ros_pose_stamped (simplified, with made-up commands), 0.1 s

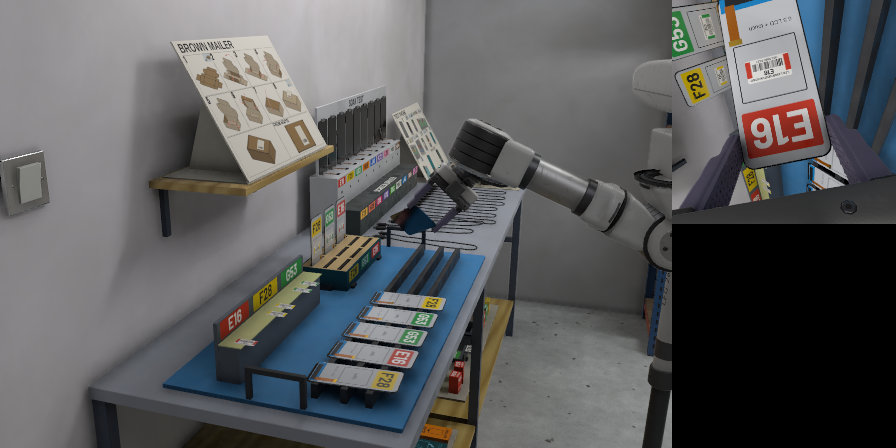R 591 -427 183, 70 -2 -72, -71 13 -69, 71. Camera 894 1137 632, -6 -96 -28, -100 6 -1
pose: {position: {x: 0.5909, y: -0.4268, z: 0.1829}, orientation: {x: -0.609, y: 0.697, z: -0.256, w: 0.277}}
gripper: {position: 0.0711}

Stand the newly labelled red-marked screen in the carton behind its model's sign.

pose: {position: {x: 0.6062, y: -0.4601, z: 0.1985}, orientation: {x: -0.476, y: 0.773, z: -0.243, w: 0.341}}
gripper: {position: 0.0672}
